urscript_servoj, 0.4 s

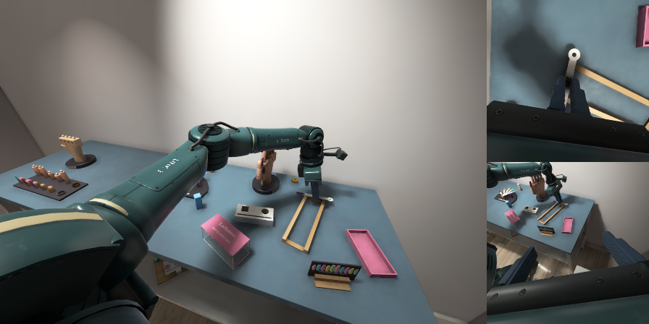R joints 100 105 -45 130 -46 75 -11, 285 -283 355, 60 57 -56, 74 -66 12, 110. L joints 91 19 -100 52 -72 72 -45, 628 119 34, 8 -26 -96, -96 -27 0, 10. Torso joints 268. Base. Head 35 31. Camera 103 52 439, 70 49 -51, 57 -82 0
servoj([1.7457, 1.8292, -0.7800, 2.2760, -0.8051, 1.3017, -0.1903]) # right
rq_move(0) # right
servoj([1.5952, 0.3394, -1.7465, 0.9059, -1.2567, 1.2526, -0.7831]) # left
rq_move(232) # left
set_torso([0.268])
set_base([0.000, 0.000, 0.0000])
set_head([0.6099, 0.5385])

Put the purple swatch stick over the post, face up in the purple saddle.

servoj([1.7461, 1.8277, -0.7777, 2.2769, -0.8055, 1.3024, -0.1876]) # right
servoj([1.7146, 0.4798, -1.7619, 1.1703, -1.2853, 1.2572, -0.4644]) # left
rq_move(255) # left
